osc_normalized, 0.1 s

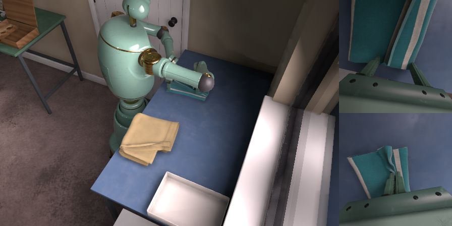R 377 -280 36, -1 0 -100, -77 -64 0, 5. L 262 -124 22, 0 0 -100, -77 -64 0, 80. Base. Camera -404 -1280 1338, 31 55 -77, 87 -49 0

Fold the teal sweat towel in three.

[-0.009, 0.014, 0.005, 0.000, 0.000, 0.000, 0.92, 0.000, 0.000, 0.000, 0.000, 0.000, 0.000, -0.45, 0.000, 0.000, 0.000]
